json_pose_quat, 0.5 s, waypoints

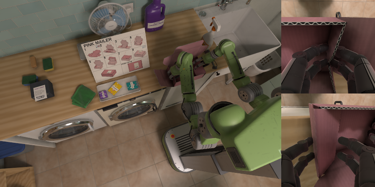R 517 -80 963, 14 37 -92, -6 93 37, 49, tips 19 -36 147, 18 28 146, -18 27 146, -18 -38 147. L 510 112 929, 8 6 -99, 3 100 6, 0, tips 19 9 146, 18 -6 146, -18 -5 146, -18 10 146. Base. Camera 64 549 2021, 34 -14 -93, -34 -94 2
{"right": {"position": [0.517, -0.080, 0.963], "rotation": [0.076, -0.015, 0.979, 0.188], "gripper": 0.049, "thumb": [0.019, -0.036, 0.147], "index": [0.018, 0.028, 0.146], "middle": [-0.018, 0.027, 0.146], "ring": [-0.018, -0.038, 0.147]}, "left": {"position": [0.510, 0.112, 0.929], "rotation": [0.040, 0.016, 0.999, 0.031], "gripper": 0.000, "thumb": [0.019, 0.009, 0.146], "index": [0.018, -0.006, 0.146], "middle": [-0.018, -0.005, 0.146], "ring": [-0.018, 0.010, 0.146]}, "base": [0.000, 0.000, 0.000]}

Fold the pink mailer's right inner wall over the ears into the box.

{"right": {"position": [0.517, -0.078, 0.963], "rotation": [0.076, -0.015, 0.979, 0.190], "gripper": 0.047, "thumb": [0.019, -0.033, 0.147], "index": [0.018, 0.030, 0.147], "middle": [-0.018, 0.030, 0.146], "ring": [-0.018, -0.035, 0.147]}, "left": {"position": [0.509, 0.111, 0.910], "rotation": [0.024, 0.005, 1.000, 0.009], "thumb": [0.019, 0.006, 0.145], "index": [0.018, -0.004, 0.145], "middle": [-0.018, -0.003, 0.145], "ring": [-0.019, 0.006, 0.145]}}
